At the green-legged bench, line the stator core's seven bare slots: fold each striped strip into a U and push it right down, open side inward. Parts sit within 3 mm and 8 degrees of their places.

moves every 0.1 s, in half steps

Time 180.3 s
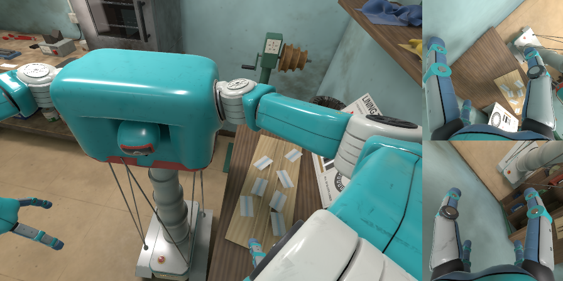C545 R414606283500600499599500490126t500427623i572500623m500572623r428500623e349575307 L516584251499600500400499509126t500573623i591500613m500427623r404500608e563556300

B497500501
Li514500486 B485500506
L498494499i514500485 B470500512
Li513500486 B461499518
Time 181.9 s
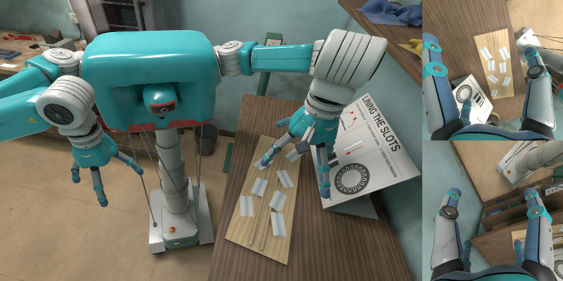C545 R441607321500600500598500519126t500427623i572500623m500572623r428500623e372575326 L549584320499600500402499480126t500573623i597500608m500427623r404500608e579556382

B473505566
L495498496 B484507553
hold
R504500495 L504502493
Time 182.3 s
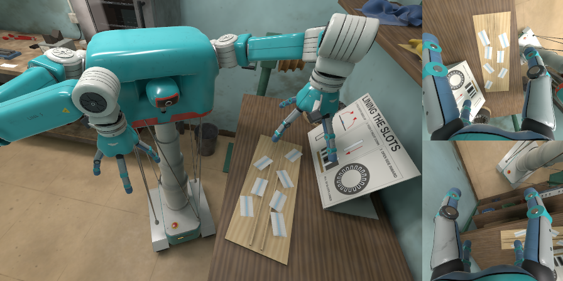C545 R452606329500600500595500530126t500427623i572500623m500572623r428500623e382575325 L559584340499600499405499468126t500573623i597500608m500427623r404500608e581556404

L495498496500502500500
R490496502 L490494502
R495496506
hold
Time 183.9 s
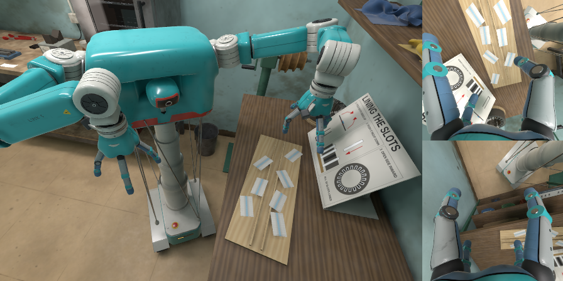C545 R451606329501600500595500531126t500427623i572500623m500572623r428500623e382575324 L573603364500600499400500492088t500554624i597500608m500452624r404500608e592558432

L529586553500520500500t500493500m500511500
L529588550500520500500t500492500m500512500
L529590550500520500500t500492500m500505500
L529588550500520500500t500492500m500505500
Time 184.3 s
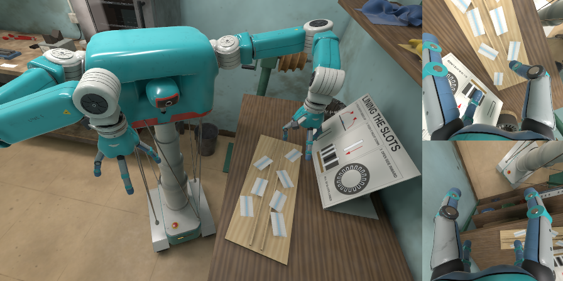C545 R451606329500600500595500531126t500427623i572500623m500572623r428500623e382575324 L579623374500600500400500507068t500544624i597500608m500463624r404500608e595563444

L527588549500520500500t500490500
L528588547500520500500t500497499i499500501m500508498
L530588548500520500500t500488497i496500503m500521494r501500502
L530588551499520502500t500496499i500500501m500504499r500500501
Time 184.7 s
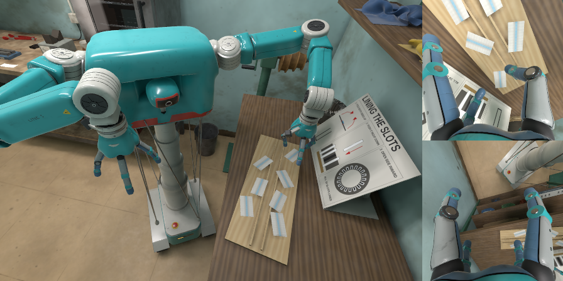C545 R451606329500600500595500531126t500427623i572500623m500572623r428500623e382575324 L586643384500600500402500522044t500533622i594500610m500476621r404500608e595566452

L529586553499520502500t500498500m500494501
L532582552500520500500t500502501
L530572551500518500500i501500499
L529560550500516500500m500497501r499500499
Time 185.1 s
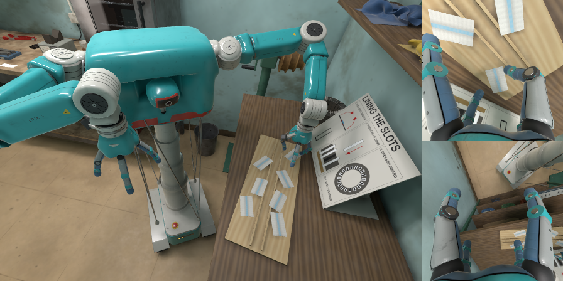C545 R451606329500600500595500531126t500427623i572500623m500572623r428500623e382575324 L593660395500600500406500535054t500534623i596500609m500467623r405500610e595569456

L527540546498514499500
L522526539500510500500
L512510523
L504502508500502500500
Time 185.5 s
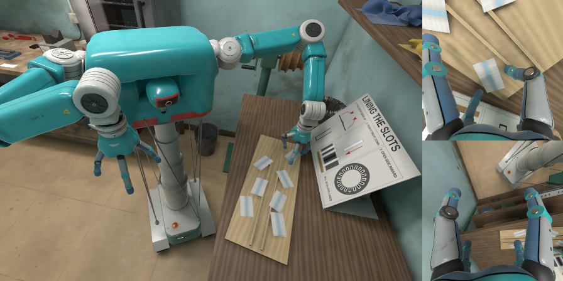C545 R451606329500600500595500531126t500427623i572500623m500572623r428500623e382575324 L597666401500600500409500541055t500534623i596500608m500466623r405500609e595569459

hold
hold
hold
hold
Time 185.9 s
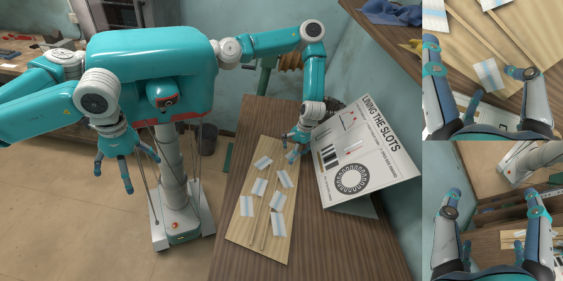C545 R451606329500600500595500531126t500427623i572500623m500572623r428500623e382575324 L597666402500600500409500541055t500534623i596500608m500466623r405500609e595569460

hold
L500496500
L500494500
hold
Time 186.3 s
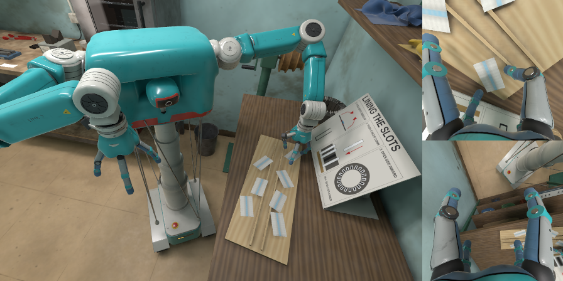C545 R451606329500600500595500531126t500427623i572500623m500572623r428500623e382575324 L597665401500600500409500541055t500534623i596500608m500466623r405500609e595568460

hold
L499498502
L500500500
L508508499500502500500
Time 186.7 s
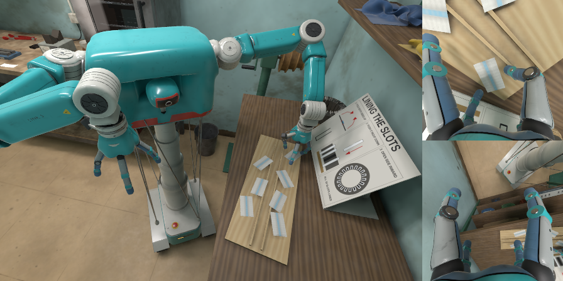C545 R451606329500600500595500531126t500427623i572500623m500572623r428500623e382575324 L597665401500600500409500541055t500534623i596500608m500466623r405500609e595569460

L515516497500504500500
L513520497
L504520498
L500518500
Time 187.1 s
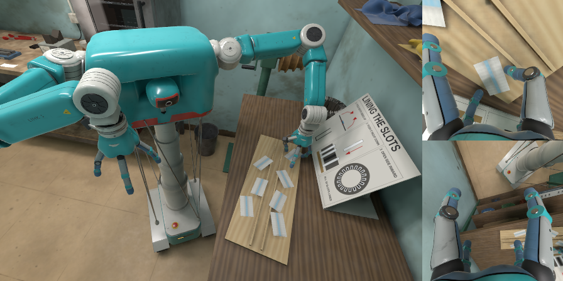C545 R451606329500600500595500531126t500427623i572500623m500572623r428500623e382575324 L599670400500600500410500543055t500534623i596500608m500466623r405500609e595571457

L499516502500498500500
L499510502500486500500
L499502502498472499500
L499500502501466498500
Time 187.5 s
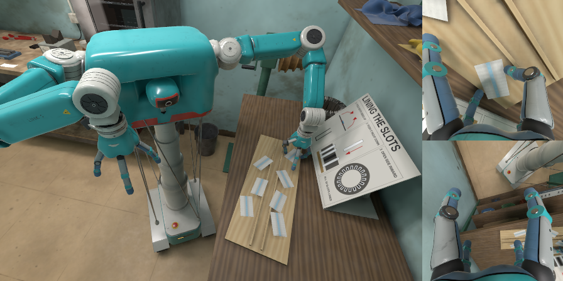C545 R451606329501600500595500531126t500427623i572500623m500572623r428500623e382575324 L599672400500600500406500533055t500534623i596500608m500466623r405500609e596573457

L499498502500464500500
L497500500500466500500
L497500503500466500500t500501501e500494497
L496500505500466500500
